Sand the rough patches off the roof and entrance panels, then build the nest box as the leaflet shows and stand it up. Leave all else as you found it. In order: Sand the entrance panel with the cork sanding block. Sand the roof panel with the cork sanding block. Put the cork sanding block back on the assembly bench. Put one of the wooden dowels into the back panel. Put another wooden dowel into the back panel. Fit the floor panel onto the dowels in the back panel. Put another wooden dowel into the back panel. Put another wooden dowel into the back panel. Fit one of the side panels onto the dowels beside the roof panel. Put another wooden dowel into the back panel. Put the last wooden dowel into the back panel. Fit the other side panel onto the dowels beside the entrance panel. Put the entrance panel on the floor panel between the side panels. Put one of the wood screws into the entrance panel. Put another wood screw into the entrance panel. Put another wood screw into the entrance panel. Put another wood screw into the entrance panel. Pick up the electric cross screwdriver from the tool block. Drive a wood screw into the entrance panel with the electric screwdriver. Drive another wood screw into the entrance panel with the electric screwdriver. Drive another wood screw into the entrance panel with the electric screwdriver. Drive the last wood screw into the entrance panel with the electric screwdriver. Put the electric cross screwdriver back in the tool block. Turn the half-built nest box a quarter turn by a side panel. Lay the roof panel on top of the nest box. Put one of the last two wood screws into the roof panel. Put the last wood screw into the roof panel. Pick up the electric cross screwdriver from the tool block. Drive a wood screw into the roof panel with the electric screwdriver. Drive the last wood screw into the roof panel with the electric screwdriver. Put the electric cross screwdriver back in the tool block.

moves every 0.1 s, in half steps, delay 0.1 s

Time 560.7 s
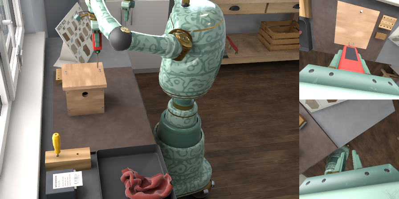C536 R483732770500600500516500599020e546684805 L455702636501600500480500598042e487660570

L503500522
hold
hold
hold
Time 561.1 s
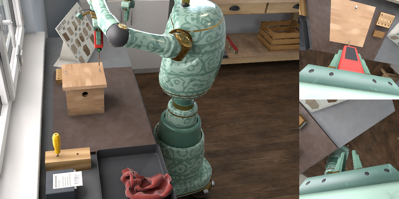C536 R483732769500600500516500599020e546684805 L455703641501600500481500598042e485659576

hold
hold
L502496500
hold
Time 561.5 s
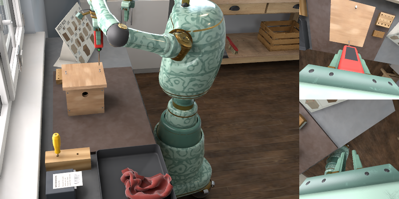C536 R483732770500600500516500599020e546684805 L455702641501600500481500598042e484659576

hold
hold
L504512499
L506526499
L506528499
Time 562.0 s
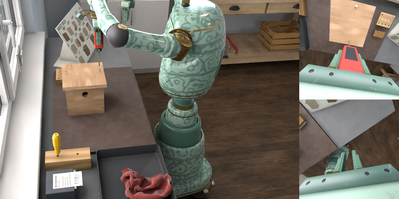C536 R483732770500600500516500599020e546684805 L456704641501600500481500598042e484659576

L504522499
L502516502
L502516500
L500520500
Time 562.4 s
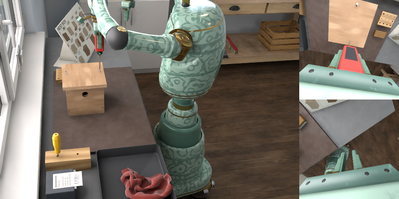C536 R484731770500600500516500599020e546684805 L456708641500600500481500598042e484662575

L500522498
L500520498
L500520498500502498500
L500520498500502498500
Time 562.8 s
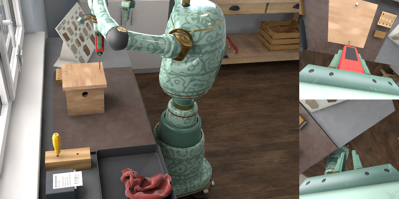C536 R484732770500600500516500599020e546684805 L456708641500600500481500598042e484662575

L500522500
hold
L500522500
hold
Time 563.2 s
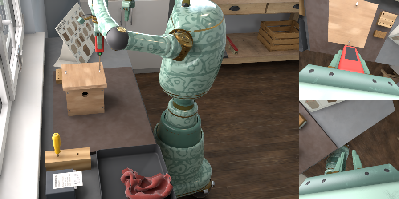C536 R484732770500600500516500599020e546684805 L456709641500600500480500598042e484662575

L498522500
hold
hold
hold
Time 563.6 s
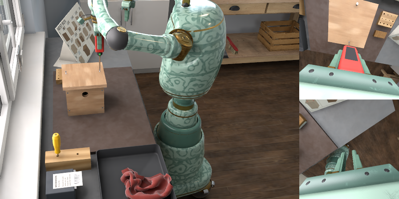C536 R484732770500600500516500599020e546684805 L456709641500600500480500598042e483662575

hold
hold
L500520500
L500522500
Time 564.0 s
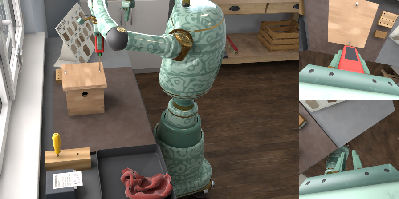C536 R484732770500600500516500599020e546684805 L456709641500600500480500598042e483663575

hold
hold
L498522500
hold
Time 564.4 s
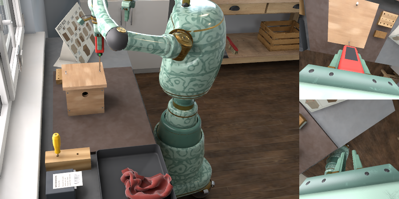C536 R484732770500600500516500599020e546684805 L456710641500600500480500598042e483663575

hold
hold
L500520500
L500520500
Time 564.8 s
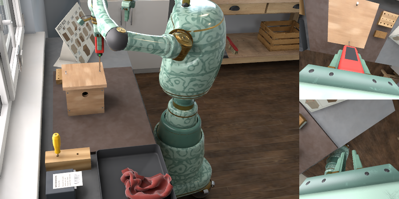C536 R484732770500600500516500599020e546684805 L456710641500600500480501598042e483663575

L500520500
hold
L498520500
hold
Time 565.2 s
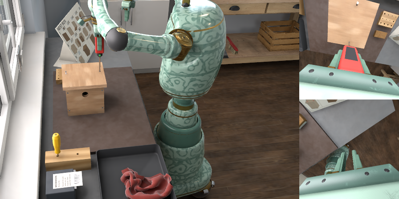C536 R484731770500600500516500599020e546684805 L456710641501600500480500598042e483663575

L500520500
hold
hold
L498520500
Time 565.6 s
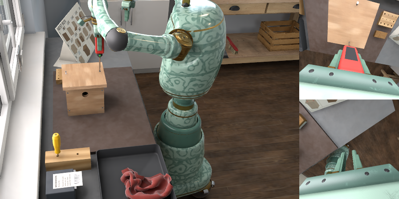C536 R484731770500600500516500599020e546684805 L456711641500600500480500598042e483663575

hold
hold
hold
hold
